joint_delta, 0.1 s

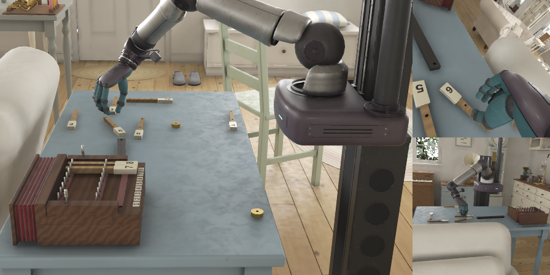R joints 26 73 -39 60 -94 -75 62, 587 -330 838, 5 5 -100, 80 59 7, 20, tips 15 29 124, 21 64 125, 4 64 125, -12 64 122, -27 67 109. Torso joints 694. Base. Camera 397 1419 1431, -5 -93 -36, -100 4 2

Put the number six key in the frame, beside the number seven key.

R507520505490511516494499t500499500i500500500m500499500r500500500l500500500
